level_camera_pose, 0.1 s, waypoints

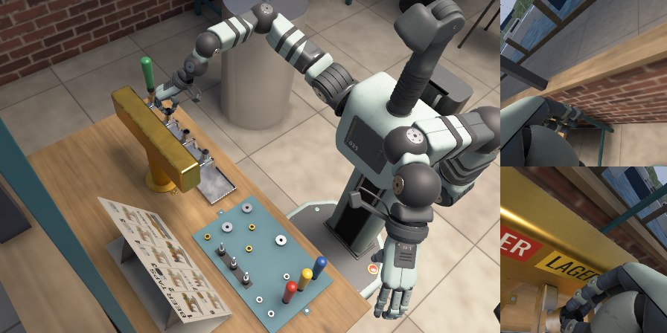R -199 983 910, -1 100 1, -99 0 -10, 9, tips 12 26 104, 20 46 105, 5 51 105, -8 35 49. L 273 694 249, -1 100 -1, 8 1 100, 81, tips 13 10 103, 18 -89 104, 3 -89 105, -11 -90 102. Base. Camera 1237, 5 81 58, 100 -7 0
R450746477499600501401500490009t500500500i500500500m500500500r500500500 L568674312499600499508501600081t500500500i500500500m500500500r500500500 B500500500

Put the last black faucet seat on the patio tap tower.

R450746477500600501401500490000t501505499i500499500m500495498
